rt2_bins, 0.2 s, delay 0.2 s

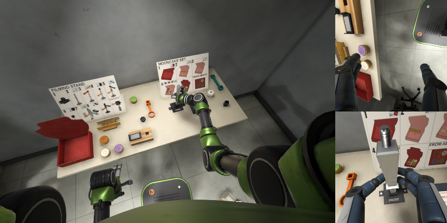R 706 -185 1000, 81 7 -58, 10 -99 2, 20, tips 0 -19 144, 12 18 146, -12 18 146. L 213 227 964, 39 2 -92, -92 -4 -39, 126, tips 0 75 145, 12 -74 147, -12 -74 147. Camera 98 -11 1806, 50 -8 -86, -16 -99 0

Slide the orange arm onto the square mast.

0 112 126 139 128 128 128 187 128 125 129 128 130 128 128 130 128 128 128 128 128 128 128 0 128 128 128 128 128 128 128 128 128
